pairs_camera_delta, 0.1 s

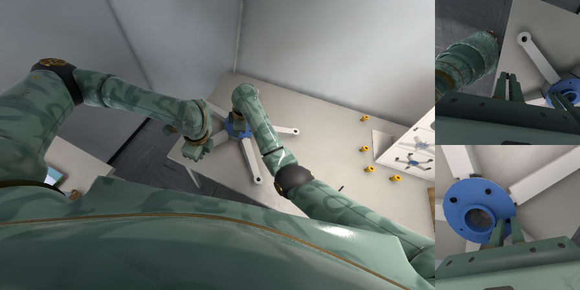R 87 -61 652, -1 46 89, -9 89 -45, 16. L -58 33 518, 0 47 89, 41 -81 42, 8. Base. Camera 616, 0 -46 -89

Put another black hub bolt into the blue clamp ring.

R: position x=+0 y=+1 z=+0 rotation rx=+0.1 ry=-8.1 rz=-15.7 | L: position x=+0 y=+0 z=+0 rotation rx=+0.0 ry=+0.0 rz=+0.0 grip=-8 | base forward=+0 left=+0 turn_left=+0.0
